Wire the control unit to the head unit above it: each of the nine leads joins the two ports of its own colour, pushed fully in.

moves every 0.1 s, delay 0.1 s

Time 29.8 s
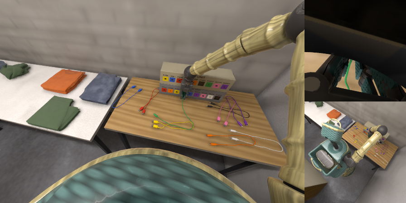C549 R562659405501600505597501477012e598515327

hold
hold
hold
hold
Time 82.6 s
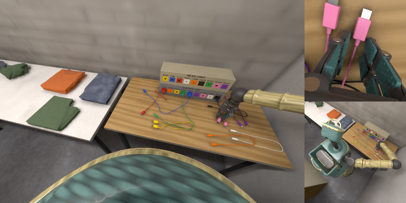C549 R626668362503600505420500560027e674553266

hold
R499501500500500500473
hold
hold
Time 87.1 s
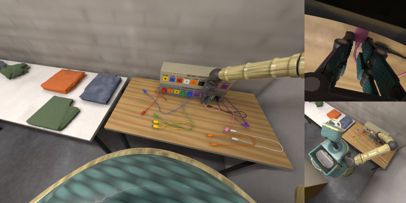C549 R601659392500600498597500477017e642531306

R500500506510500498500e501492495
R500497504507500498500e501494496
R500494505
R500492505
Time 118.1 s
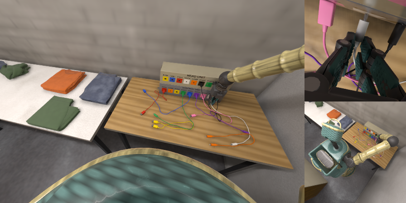C549 R614659390502600508597500477013e632514305

R501498506502500500500
R501498507
R502498508
R502498510
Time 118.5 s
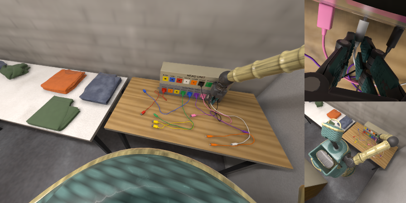C549 R614659391502600508597500477013e633515305

R503498511
R503498513
R503498512
R503498514
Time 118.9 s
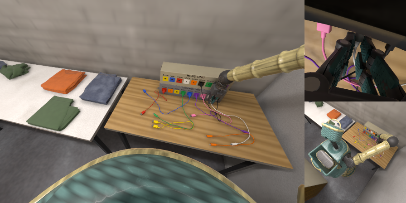C549 R615659393502600507597500477013e633516306

R504498516
R500502502500500500500
hold
hold
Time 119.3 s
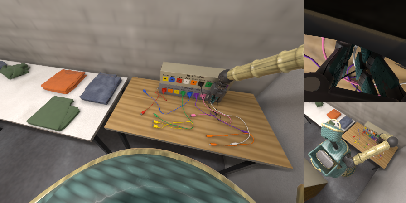C549 R615658393501600506597500477013e633517306

hold
hold
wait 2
R499502501
R499502500500500500515
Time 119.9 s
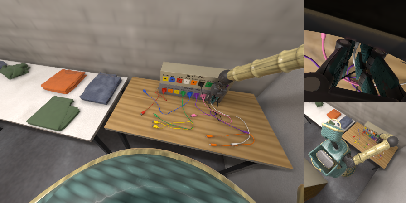C549 R615658392501600506597500477013e633516306

hold
R499502499
R499499499
R499496498
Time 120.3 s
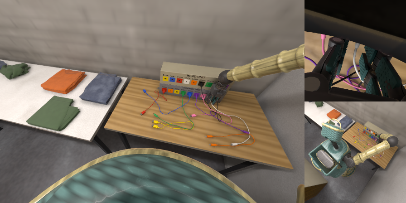C549 R614659392502600506597500477028e632516306

R499488498
R499478498
R499460496500499500500e505479479
R498445493499496500520e508473471
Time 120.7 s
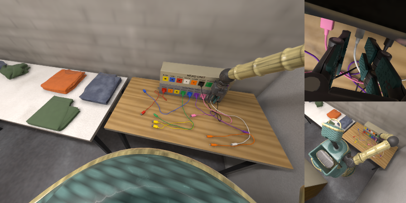C549 R614654391501600507597500477028e632512303

R495437491499486500500e512474465
R493437490499474500500e516480463
R490441489498463500500e519488465
R487446487497457500500e519494469
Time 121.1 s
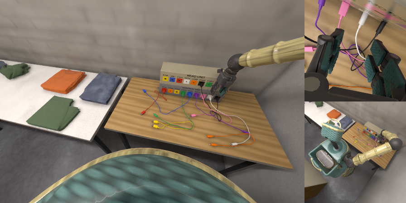C549 R613632388501600506600500492049e637502289

R479453483497454500500e516497474
R472460480498452500500e513498478
R464477476498451499500e509501487
R459497474498451499500e506505497
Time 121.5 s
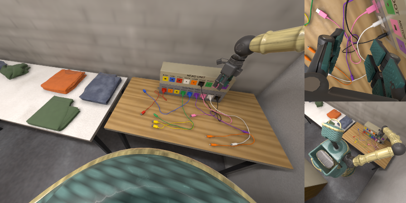C549 R604608381498600503579500561048e644499277

R461519476498452499500e506513507
R468535481499452499500e506520515
R477547486499453499500e507526520
R484553489499458499500e505529523
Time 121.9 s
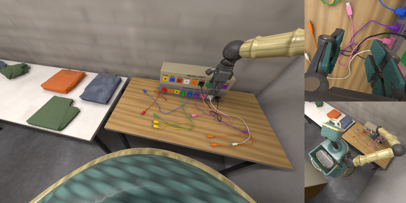C549 R588614371500600500518500598048e647504279

R488560493500474500500e502529525
R491565494500490500500e498528527
R495565496e496529528
R497560498e496528526
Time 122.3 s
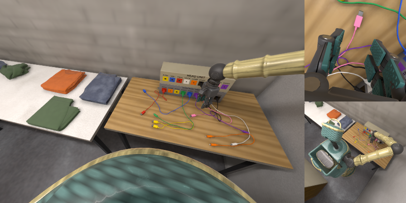C549 R583639367501600500477501597048e647516290

R499545499501500501500
R499528499
R499513499
hold
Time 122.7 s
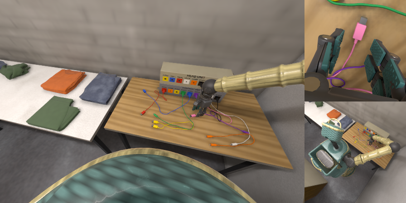C549 R582660366501600500476500597048e645526299

hold
hold
R501503501500501500480
R502508502500502500500
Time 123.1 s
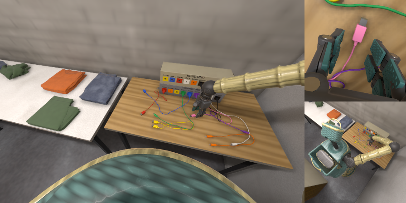C549 R582661366501600500476500597048e645527299

R502515502500502500500
R501519501500502500500
R500517500e500512506
R500511501
